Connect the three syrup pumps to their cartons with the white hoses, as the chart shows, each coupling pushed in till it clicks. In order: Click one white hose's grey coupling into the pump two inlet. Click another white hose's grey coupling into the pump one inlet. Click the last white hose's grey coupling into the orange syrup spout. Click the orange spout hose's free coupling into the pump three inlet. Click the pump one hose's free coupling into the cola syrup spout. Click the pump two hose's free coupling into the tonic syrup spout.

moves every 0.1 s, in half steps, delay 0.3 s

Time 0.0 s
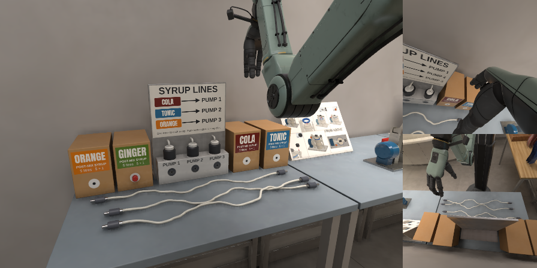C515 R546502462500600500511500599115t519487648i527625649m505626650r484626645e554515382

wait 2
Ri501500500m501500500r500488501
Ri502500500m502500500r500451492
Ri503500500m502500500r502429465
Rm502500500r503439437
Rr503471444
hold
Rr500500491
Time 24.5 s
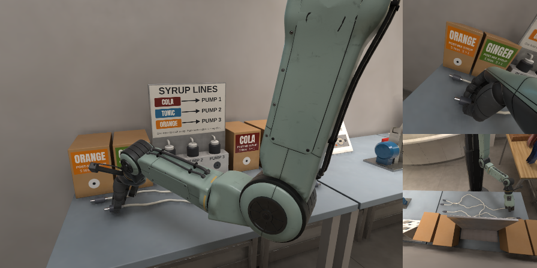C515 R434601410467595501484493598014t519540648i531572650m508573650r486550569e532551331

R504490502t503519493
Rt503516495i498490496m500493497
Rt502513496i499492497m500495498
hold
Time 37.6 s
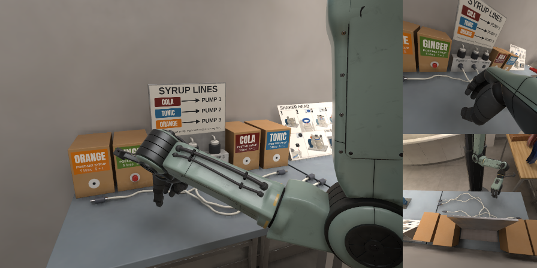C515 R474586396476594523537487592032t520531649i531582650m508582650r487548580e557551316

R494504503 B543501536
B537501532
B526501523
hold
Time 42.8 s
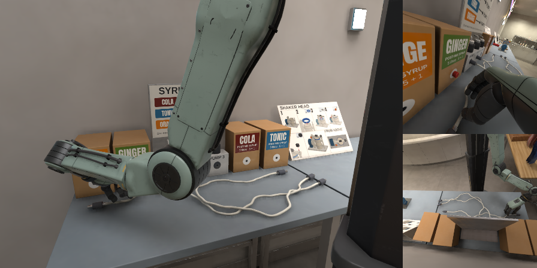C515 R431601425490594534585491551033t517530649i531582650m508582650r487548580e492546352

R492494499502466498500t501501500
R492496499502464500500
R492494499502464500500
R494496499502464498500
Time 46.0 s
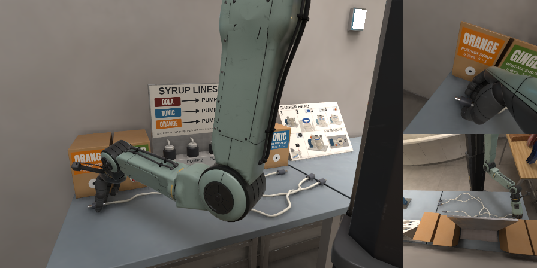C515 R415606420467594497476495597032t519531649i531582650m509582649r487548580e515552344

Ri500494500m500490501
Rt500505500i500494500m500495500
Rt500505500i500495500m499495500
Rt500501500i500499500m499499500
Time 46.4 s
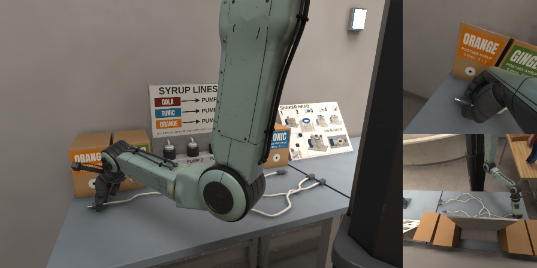C515 R415606420467595497476494597027t519533649i531578650m508580650r487548580e515552344

Rt501508497i499496498m499495498r500500498
Rt502516495i499493497m499491497r500500496
Rt502521493i498490496m499489496
Rr500500496
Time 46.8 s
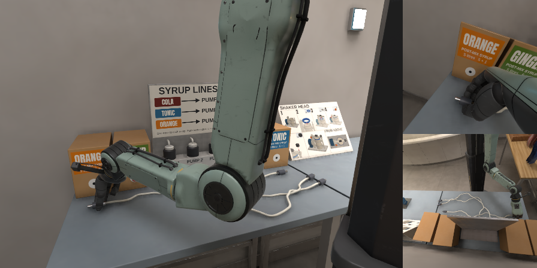C515 R414606420467594498476494597019t519537649i531574651m509576650r487548580e515552343

Ri498489496m499490497r500500497
Rt502518494r500500497
R502508496r500501497
R502500496r500501497
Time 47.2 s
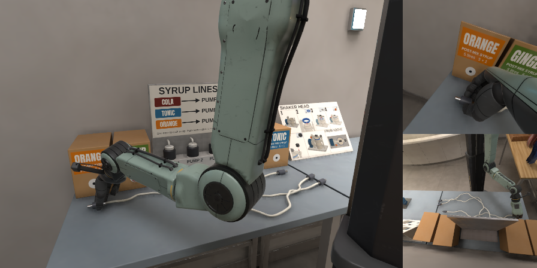C515 R414606420467595498476494597015t519540648i530573650m508575648r487549575e515552343

R502488496498504500500
R502474498500508500500m500491497r500501497
R500466498504514500500t501512496i499493498m500494498r500501497
R498464496508522501500
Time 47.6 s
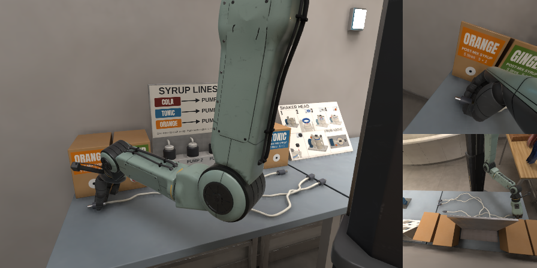C515 R415606419468595497476495597014t519540648i530573649m508574649r487549571e515552343

R498470496508524501500t501514496i499492498m500493498r500501498
R498476498508520501500t502517494i499491497m500492497r500501499
R498486500506512501500t502519494i498490497m500491497
R500494500t501516495i498491497m500492497
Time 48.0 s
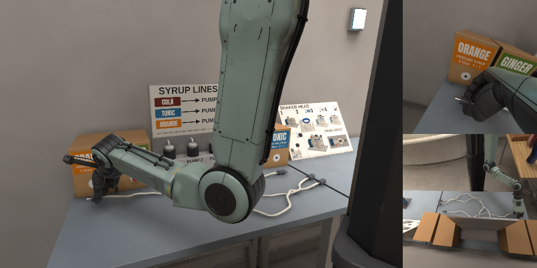C515 R415598419467594505489491599015t519539648i531573650m508574649r486550568e515552343

R500498500t501512497i499493498m500494498
hold
hold
R498498500498510500500t502518494i498491497m499491496
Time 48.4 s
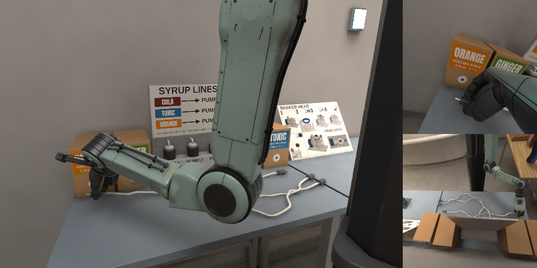C515 R415596419467594511497487599015t519540648i530573650m508574650r486551567e514552342

R498494500496520500500t502519494
R496492500496526498500t502521493i498490497m499490496
R494492499496530498500t503523492i498488496m500489496
R494492499494534499500t503526490i498487495m500487494
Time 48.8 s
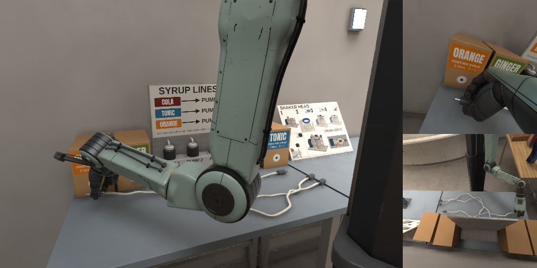C515 R414595419468594511502489599015t519539648i531572650m508574650r486551567e513552343

R494492499494534499500t504527490i498486495
R494492499494534499500
R494492499494534499500
R494494501494534501500
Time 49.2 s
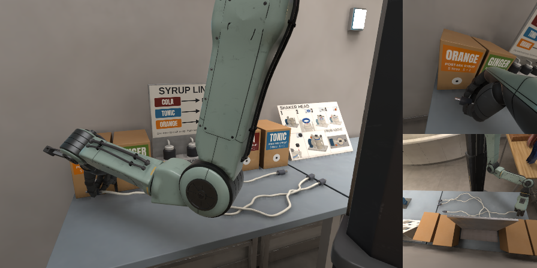C515 R413593419471595515525492596014t519540648i531572650m509574650r486551567e506551345

R492496501494534501500
R492498499492532501500
R490498499492532501500
R490500499494534501500
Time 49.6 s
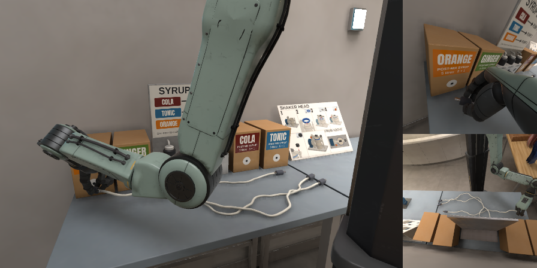C515 R412592420475595518550496587014t519540648i531571650m509574649r486551567e496548348

R490502499494534503500
R492504501494534503500
R494504501494534503500
R494504501496532504500
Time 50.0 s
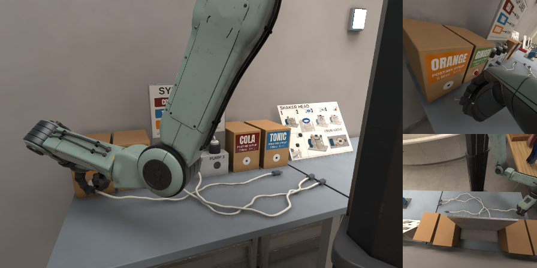C515 R411592419477595520568501574014t519540648i531571650m509574649r486551567e486544352

R494506501495532506500
R494506501495534506500t504524491i497488496m498488495
R494506501495534506500t505527489i497487495m498487494
R496508502496532504500
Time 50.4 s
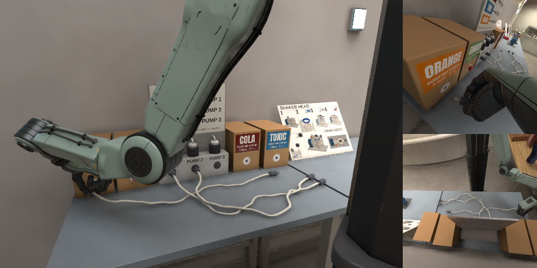C515 R409593420480595522586507551014t519540648i531571650m509574649r486551567e477540355

R498508502496528504500
R498504502498522504500t504526490i498485494
R498502502498516504500t504523492i498486495m500488495
R500502500498510502500t503517494i499489496m500491496
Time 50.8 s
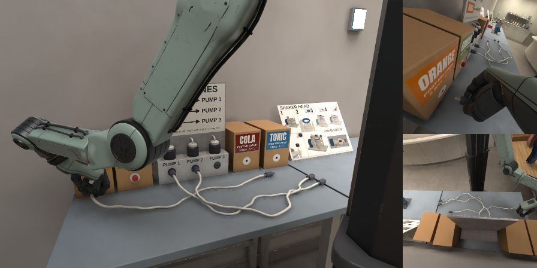C515 R408595420482595524595511528013t519541648i530572650m507574649r486551567e470535360

hold
Ri498490496
hold
R500500502
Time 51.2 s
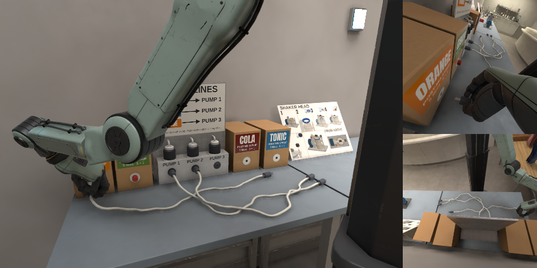C515 R408596420482595525598513517014t519540648i531572650m508574649r486551567e467532362

R497500510
R494500518500502500500
R491498525
R491498529500504500500
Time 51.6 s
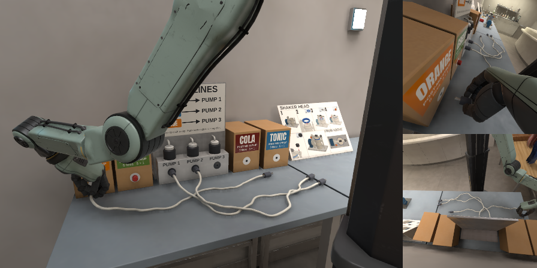C515 R408596421483595525598513517014t519540648i530572649m508573649r486551567e467532362

R491498527
R492500521t503519494i498489496m500490496
R494500518t502518494m500491496
R495498514
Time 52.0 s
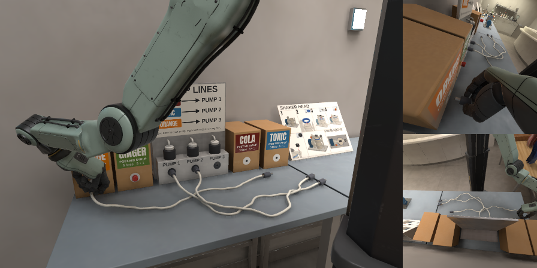C515 R406596426483595525598513515014t519540648i530572649m508573649r486551567e463528366

R495498512
R497500510
R497500508t503519494m500490496
Rt503522493i499488496m500489496
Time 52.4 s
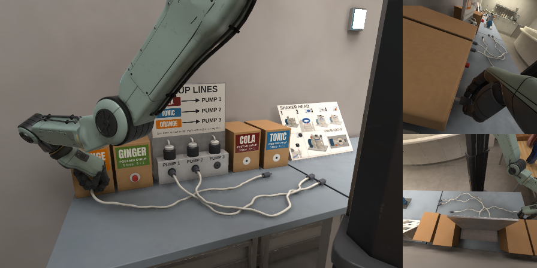C515 R404596430483595525598513515014t519540648i530572649m508573649r486551567e460525369

Rt503525491i498486495m500488495
Rt503526490m499487494
Rt504527489i497485494m499486493
R495498506t505538482i497479491m499480490
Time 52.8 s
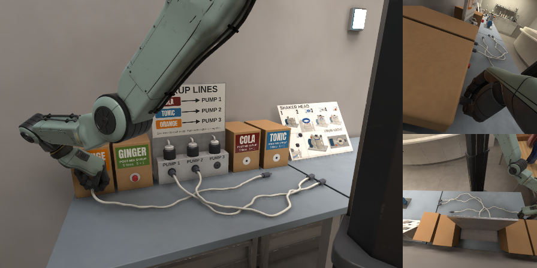C515 R404596431483595525598513515014t519540648i530572649m508574649r486551567e459523369

R495498512t506539481i497478491
R490498515t506539481
R486498517m498479490
R486496517
